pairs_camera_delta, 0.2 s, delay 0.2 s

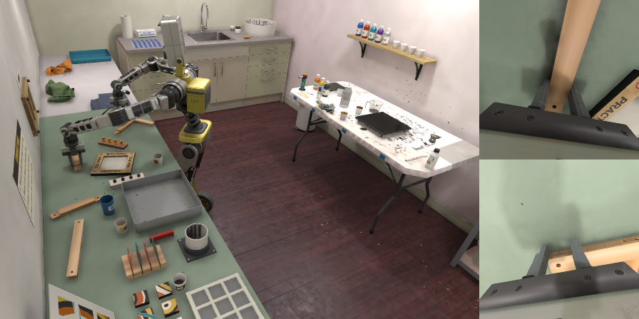R -831 -319 2308, -7 83 56, 95 23 -23, 40. L -889 20 1801, -7 83 56, 89 -20 41, 35. Base. Camera 1097, 6 -83 -56

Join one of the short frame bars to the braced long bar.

L: position x=+2 y=-18 z=-11 grip=-35
